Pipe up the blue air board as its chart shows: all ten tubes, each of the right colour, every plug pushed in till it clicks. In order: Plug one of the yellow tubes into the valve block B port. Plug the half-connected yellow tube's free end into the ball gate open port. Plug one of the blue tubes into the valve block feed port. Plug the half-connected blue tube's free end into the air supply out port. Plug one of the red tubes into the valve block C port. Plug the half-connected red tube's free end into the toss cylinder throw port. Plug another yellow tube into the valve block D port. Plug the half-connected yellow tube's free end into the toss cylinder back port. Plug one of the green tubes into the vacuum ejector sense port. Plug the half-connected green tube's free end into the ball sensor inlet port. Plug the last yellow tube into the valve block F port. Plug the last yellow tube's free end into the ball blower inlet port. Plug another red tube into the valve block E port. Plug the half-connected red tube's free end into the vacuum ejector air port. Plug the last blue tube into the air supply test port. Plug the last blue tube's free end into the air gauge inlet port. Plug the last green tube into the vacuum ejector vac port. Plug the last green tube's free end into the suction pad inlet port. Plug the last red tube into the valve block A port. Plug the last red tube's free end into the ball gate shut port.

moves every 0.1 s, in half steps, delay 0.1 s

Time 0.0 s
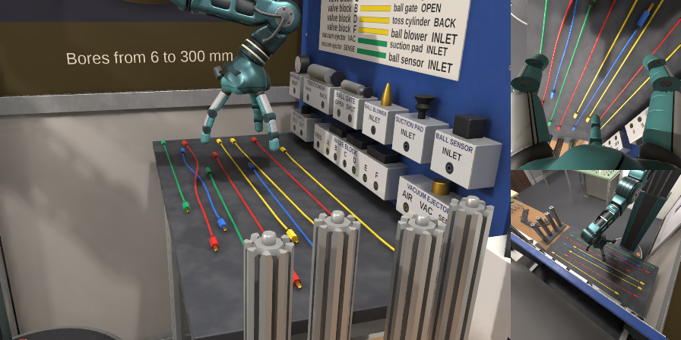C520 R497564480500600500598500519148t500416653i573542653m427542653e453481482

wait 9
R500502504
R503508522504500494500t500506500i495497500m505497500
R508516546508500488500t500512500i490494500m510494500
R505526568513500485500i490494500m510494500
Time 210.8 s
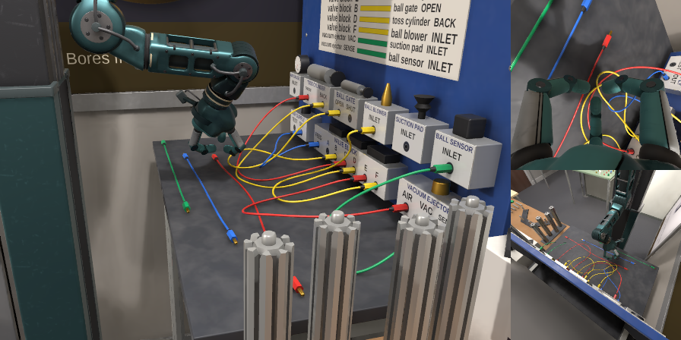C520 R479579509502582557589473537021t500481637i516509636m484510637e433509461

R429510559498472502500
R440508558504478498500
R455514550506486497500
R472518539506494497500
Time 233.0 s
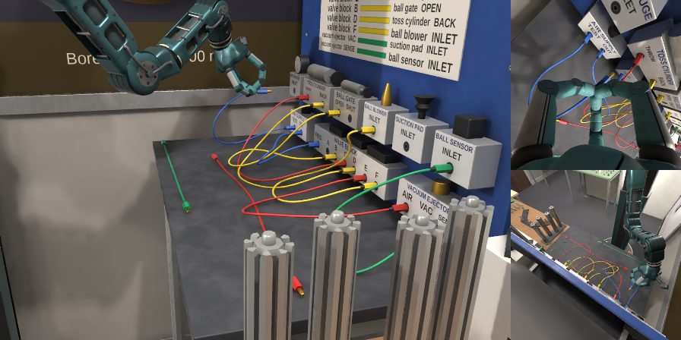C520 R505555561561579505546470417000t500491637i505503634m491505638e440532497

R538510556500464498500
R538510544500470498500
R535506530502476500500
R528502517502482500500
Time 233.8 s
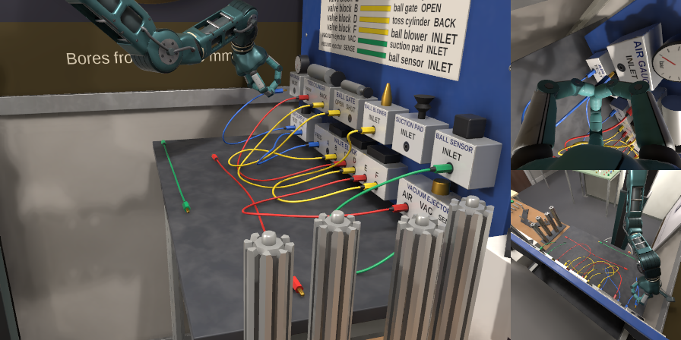C520 R515557572558579521566470432000t500491637i505503635m491505638e449523502

hold
R515496508498506500500
R529492515498512500500
R527496513t500516488i485492486m520489481
R516506502500504500500t500517486i484490483m522488478
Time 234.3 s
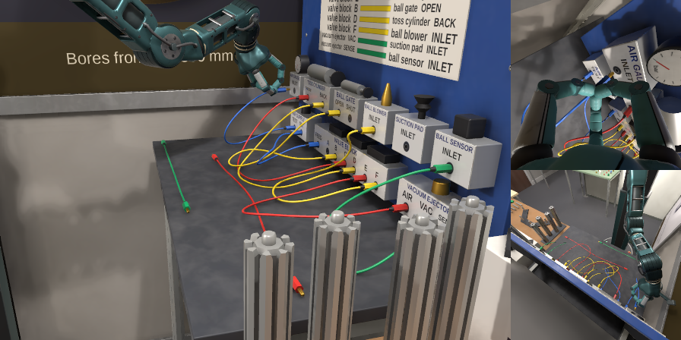C520 R519556574559579518563469429000t500491637i505503635m491505638e452518505

R511510495t500515488i486492487m519489482
R509508495500500496500
R506500499503500488500
R504494504506500479500
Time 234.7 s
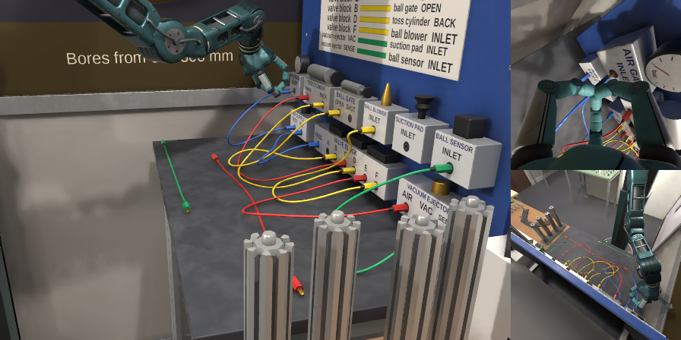C520 R521558573561578517562468428000t500491637i505503635m491505638e451519504

R509494507507500473500
R514494505507500473500t500517487i484491485m521488480
R514496503506500483500t500518485i482490482m523487477
R510498501503500492500t500520483i481489479m524486474
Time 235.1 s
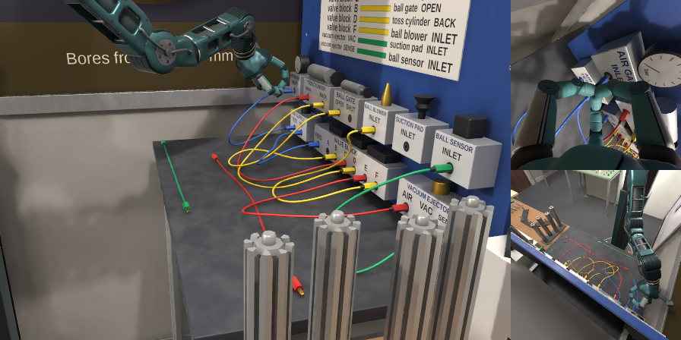C520 R522556574573566521556461427000t500491637i505503635m491505638e447525502

hold
hold
R518496504
R524496505
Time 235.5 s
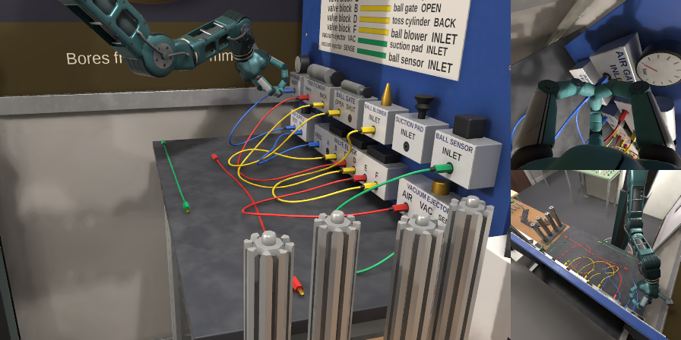C520 R522556574573565521555461427000t500491637i505503635m491505638e447525502

R530494505
R533494508
hold
R526496505
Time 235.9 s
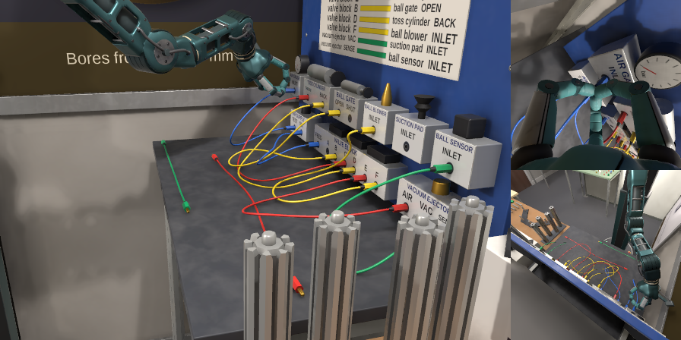C520 R524556575573565521556461427000t500491637i505503634m491505638e448523502

hold
hold
R524496505t500520484i481489480
R514498501500500498500t500517486i484491483m522488478
R504500500t500506493i495497493m510494489
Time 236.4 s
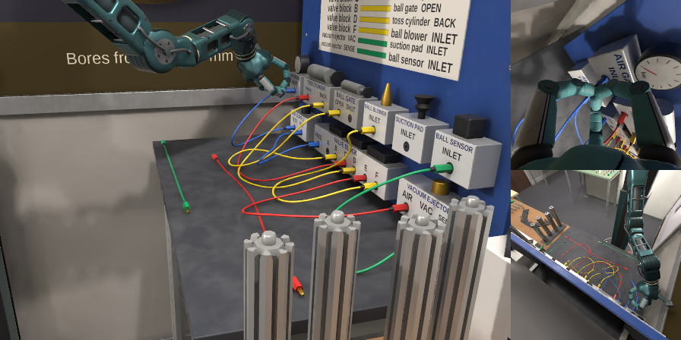C520 R524556575573565521556461427000t500491637i505503635m491505638e448524502

R502500500498500500500t500494499i507504500m497502497
R500496500t500490500i511507502m492504499
R494490499500500500500t500489501m491505500
R484486496t500493501
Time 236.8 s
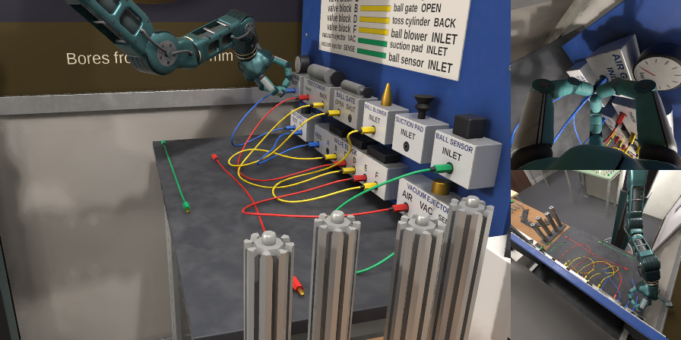C520 R524556575573565520555460427016t500482637i513508635m486508636e447524502

R475480493t500498500m497501501
R467474490500502500500t500501500
R454478477500512502500
R446484462500524504500
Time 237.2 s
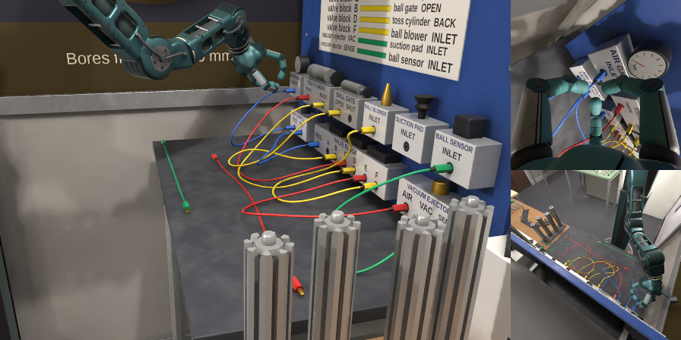C520 R517551572574565518553461425022t500481637i516509636m483510637e443528501

R442496444502532504500
R443506428502536504500
R449516416501538506500
R453520411503540506500
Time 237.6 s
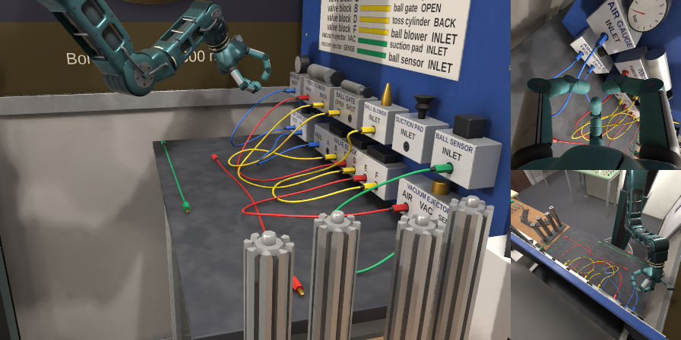C520 R505552557573568501535464414021t500481637i516509636m483510637e434536494

R455524409504540504500
R455526409502538504500
R457526409502538504500
R459526409502538504500
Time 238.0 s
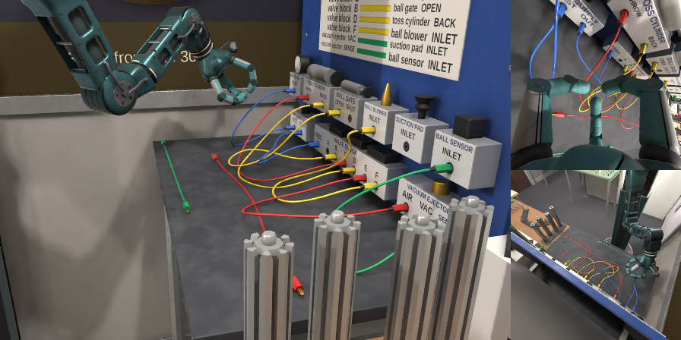C520 R495557538569571484512467406021t500481637i516509636m483510637e425544484

R459526411501538506500
R461526413501538506500
R461526413502540504500
R461528413502540504500
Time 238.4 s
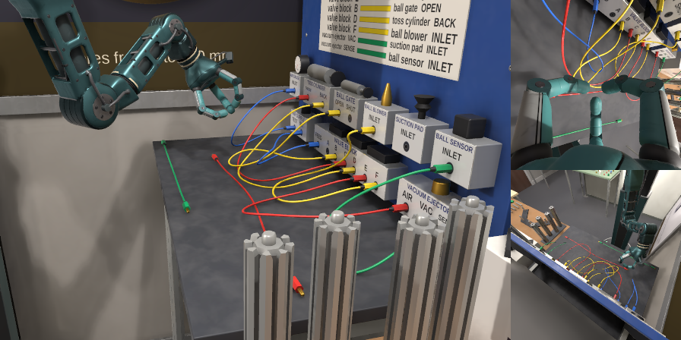C520 R487562519559574467487469406021t500481637i516509636m483510637e418548474

R461528413504538504500
R463528414504538504500
R463528412502538504500
R465528412502538504500
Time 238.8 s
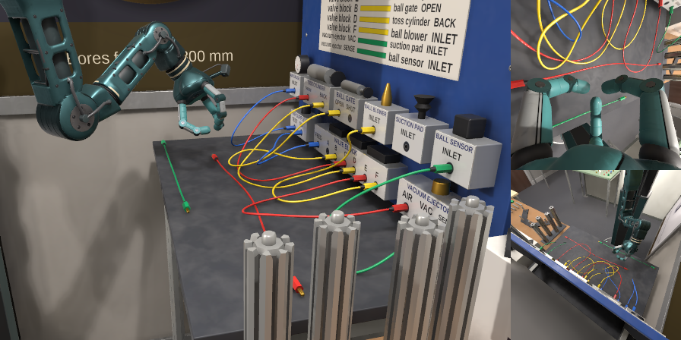C520 R478568500546576455462470412021t500481637i516509636m483510637e411550464

R465528414502538504500
R465528414504538504500
R465530414504536504500
R467530416504536504500
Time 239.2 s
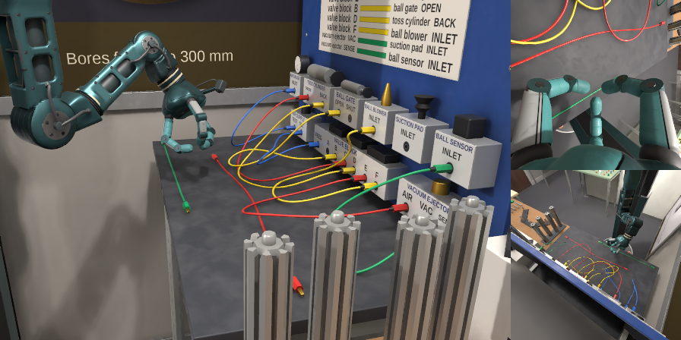C520 R470575481530579447441471425021t500481637i516509636m483510637e403551453

R472530425502534504500
R479530435502530504500
R487530450502524502500
R494526463502518500500
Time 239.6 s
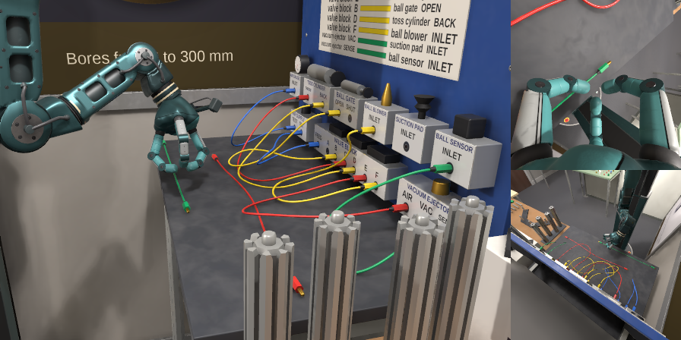C520 R465581467515581443427471439021t500481637i516509636m483510637e396550448

R498514480500510500500
R499504494
hold
hold
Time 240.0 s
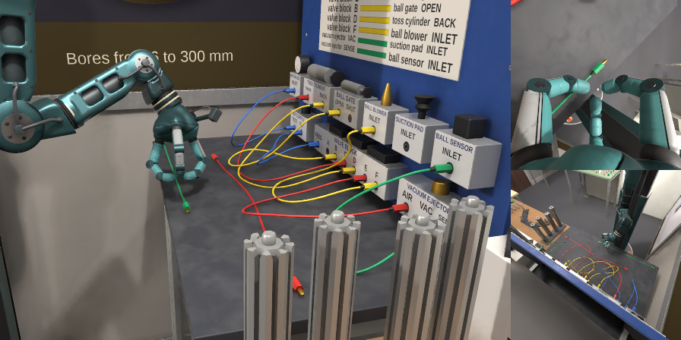C520 R464583465513581443424471442021t500481637i516509636m483510637e395550447

R508512481506502501500
R516524463510504503500
R516536463510506503500
R510542477506504501500
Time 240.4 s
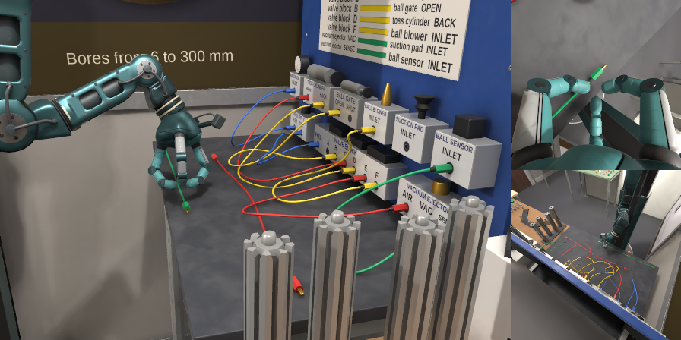C520 R467587459510584447423473443021t500481637i516509636m483510637e392550448

R505538488
R502528496t500503500i498499500m503498500
R500516500t500505500i496498500m505497500
R500510500t500505500
